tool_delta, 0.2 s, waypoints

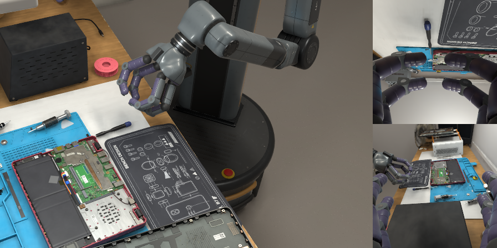R -329 779 1187, 51 29 -81, -86 9 -50, 151, tips 22 -87 176, 22 87 176, -22 87 176, -22 -87 176. L -55 939 1018, -61 71 -36, 51 0 -86, 25, tips 22 22 156, 22 -22 156, -22 -22 156, -22 22 156. Camera 1039, 6 70 71, 100 -9 0

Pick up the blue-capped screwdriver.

R500500500 L501500502500500500499t500499500i500500500m500500500r500500500
